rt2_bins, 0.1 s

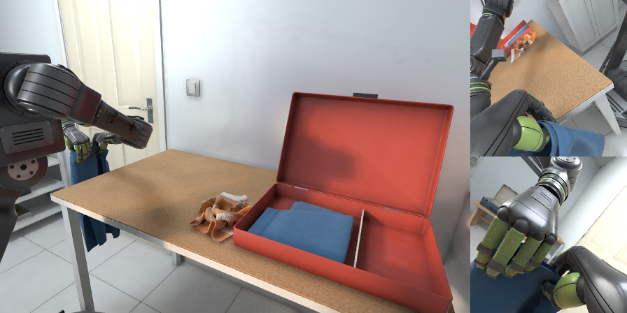R 460 272 87, -2 50 -87, 6 86 50, 0, tips 17 46 121, 22 62 126, 4 58 125, -12 54 122, -27 56 109. L 360 267 83, 0 0 -100, -3 100 0, 0, tips 14 -47 121, 21 -59 126, 4 -57 125, -13 -52 122, -27 -53 109. Base. Camera -293 -843 501, 84 44 -33, 48 -88 4

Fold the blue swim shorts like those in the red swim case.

0 129 123 124 126 129 129 255 128 128 128 128 128 128 128 128 128 128 128 128 128 128 128 129 122 124 128 128 130 255 128 128 128 128 128 128 128 128 128 128 128 128 128 128 128 128 128 128
